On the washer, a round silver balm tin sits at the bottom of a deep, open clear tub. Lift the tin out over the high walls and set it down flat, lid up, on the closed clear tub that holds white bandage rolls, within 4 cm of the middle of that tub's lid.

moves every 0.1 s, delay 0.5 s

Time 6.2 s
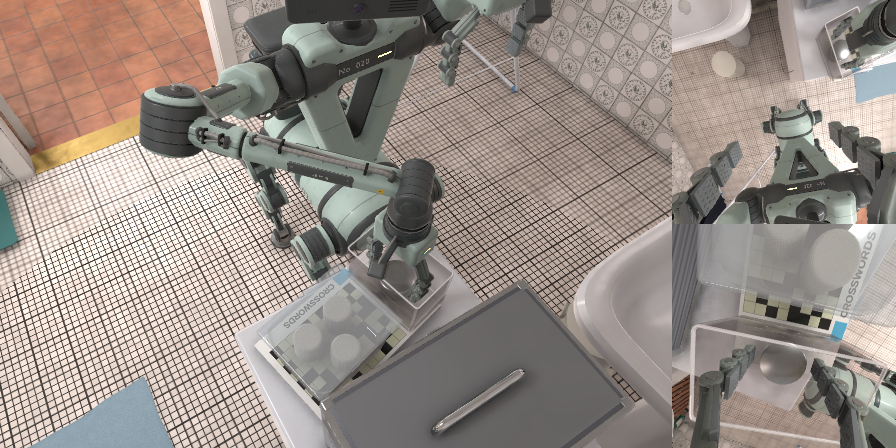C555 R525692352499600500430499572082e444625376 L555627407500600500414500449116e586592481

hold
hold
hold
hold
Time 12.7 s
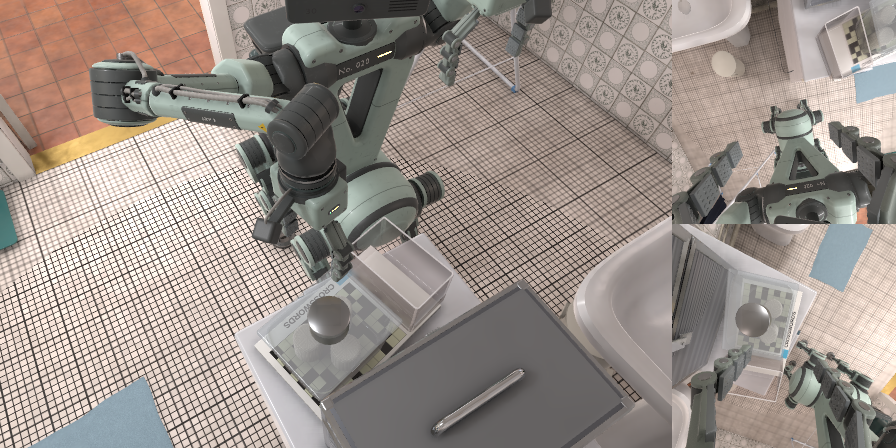C555 R492651341500600500431500572090e427621386 L555627407500600500414500449116e586592481

hold
hold
hold
hold
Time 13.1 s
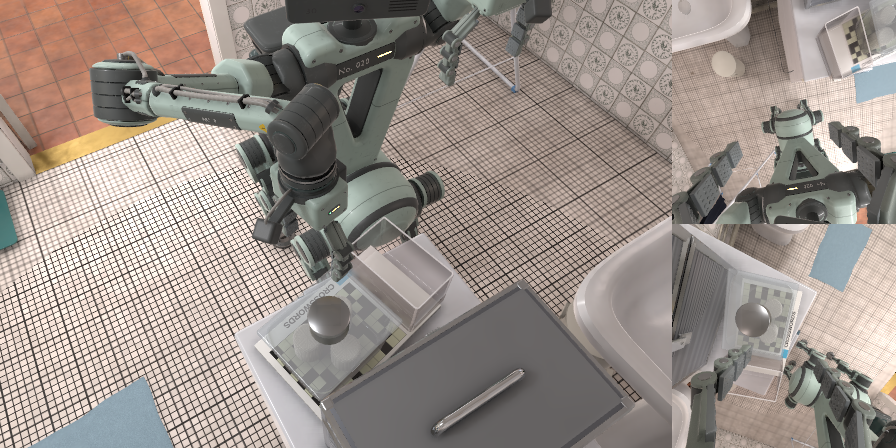C555 R492651341500600500431500572090e427621386 L555627407500600500414500449116e586592481

hold
hold
hold
hold
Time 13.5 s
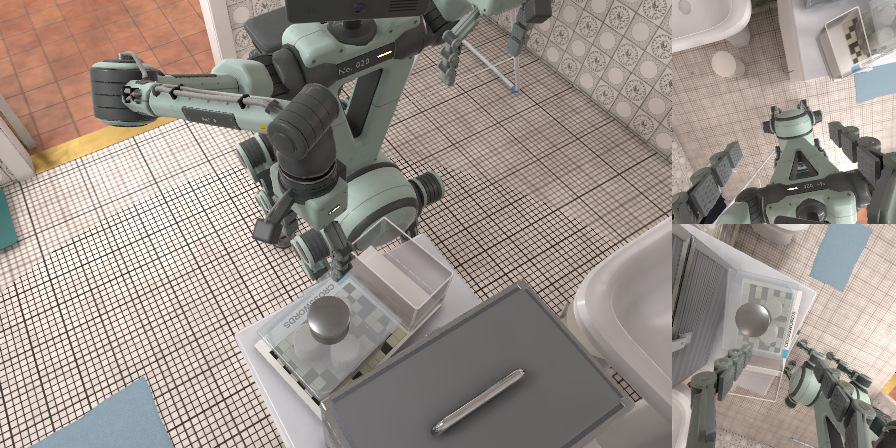C555 R492651341500600500431500572090e427621386 L555627407500600500414500449116e586592481

done
